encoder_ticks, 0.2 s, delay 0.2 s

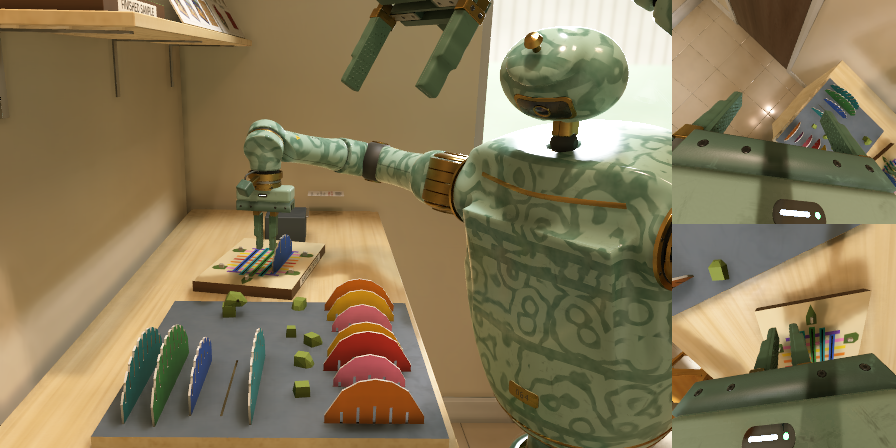R joints 117 104 -90 112 -133 127 -87, 351 -538 117, 0 0 -100, 77 -63 0, 16. L joints 154 22 -87 80 150 -129 106, 523 107 473, 53 0 -85, 0 -100 0, 110. Torso joints 199. Base. Camera 876 589 490, -51 -82 -26, -85 52 2
3377,3231,1026,3327,530,3495,1056,16,3804,2301,1064,2956,3759,582,3252,110,199,0,0,2048

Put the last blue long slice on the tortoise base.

3368,3068,1004,3352,592,3431,1256,16,3802,2302,1064,2958,3758,584,3252,110,199,0,0,2048
